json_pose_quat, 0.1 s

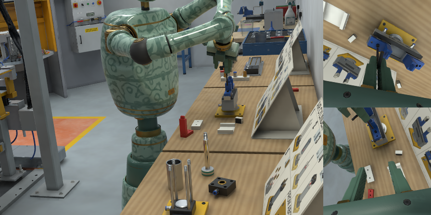R 493 -193 258, -26 56 -79, 97 15 -21, 42. L 443 -33 207, 4 1 -100, -49 87 -1, 4. Base. Camera 1146 -1762 610, -49 82 -28, 87 49 -9
{"right": {"position": [0.493, -0.193, 0.258], "rotation": [0.300, -0.640, -0.696, -0.124], "gripper": 0.042}, "left": {"position": [0.443, -0.033, 0.207], "rotation": [0.018, -0.253, 0.967, -0.001], "gripper": 0.004}, "base": [0.000, 0.000, 0.000]}

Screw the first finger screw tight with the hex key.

{"right": {"rotation": [0.300, -0.641, -0.696, -0.124]}, "left": {"position": [0.444, -0.033, 0.206], "rotation": [0.018, -0.261, 0.965, -0.001], "gripper": 0.000}}
